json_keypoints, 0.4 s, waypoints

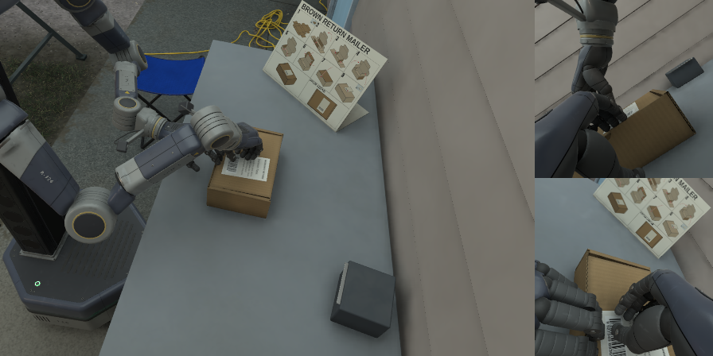R 541 -3 910, 1 7 -100, 51 86 6, 10, tips 14 35 124, 21 60 125, 4 61 126, -13 61 122, -27 63 109. L 468 -23 876, 70 -17 -69, -69 11 -72, 65, tips 15 -7 124, 21 -87 125, 4 -87 126, -12 -87 122, -27 -90 109. Base. Camera 584 -675 1663, 5 63 -77, 98 11 15
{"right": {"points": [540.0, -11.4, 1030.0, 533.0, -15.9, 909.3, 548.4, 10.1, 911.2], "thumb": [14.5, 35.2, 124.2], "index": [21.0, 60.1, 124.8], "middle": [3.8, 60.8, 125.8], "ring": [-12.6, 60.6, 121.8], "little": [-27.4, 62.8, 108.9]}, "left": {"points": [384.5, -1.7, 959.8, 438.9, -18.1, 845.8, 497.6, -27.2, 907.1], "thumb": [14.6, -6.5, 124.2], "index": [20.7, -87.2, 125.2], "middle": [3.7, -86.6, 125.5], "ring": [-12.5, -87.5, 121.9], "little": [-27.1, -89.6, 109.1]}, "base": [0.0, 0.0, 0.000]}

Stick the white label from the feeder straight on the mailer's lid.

{"right": {"points": [528.7, -11.4, 1025.9, 519.2, -18.9, 905.2, 537.6, 12.4, 907.3], "thumb": [16.4, 28.6, 125.2], "index": [20.9, 59.4, 124.8], "middle": [3.8, 60.6, 125.7], "little": [-27.6, 63.2, 108.7]}, "left": {"points": [385.6, -2.4, 956.8, 443.5, -19.7, 847.3, 492.7, -27.3, 897.1], "thumb": [14.7, -7.0, 124.0], "index": [21.7, -84.2, 126.2], "middle": [3.8, -77.5, 125.0], "ring": [-12.5, -87.4, 122.0], "little": [-27.1, -89.6, 109.2]}, "base": [0.1, 0.0, 0.000]}
